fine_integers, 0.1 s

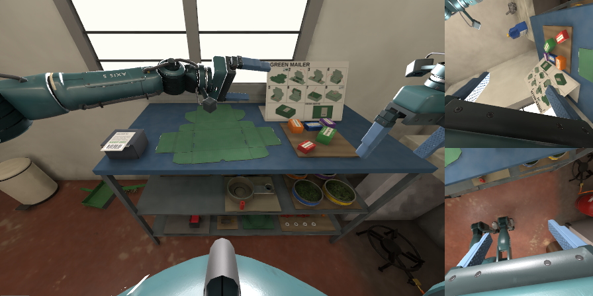R 341 -342 1047, 0 0 -100, 0 -100 0, 110. L 540 -85 1114, 24 -96 -14, 53 25 -81, 110. Base. Head 0 40. Camera 114 0 1247, 76 0 -64, 0 -100 0
34119,-34181,104747,-31414,-1,1,11000,54027,-8467,111447,3735,19994,-15987,11000,0,0,0,-8,6998

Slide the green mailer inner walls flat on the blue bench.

34123,-34178,104771,-31418,0,-1,11000,58594,-4952,111324,-3652,19937,-18116,11000,-2,1,0,-12,6996
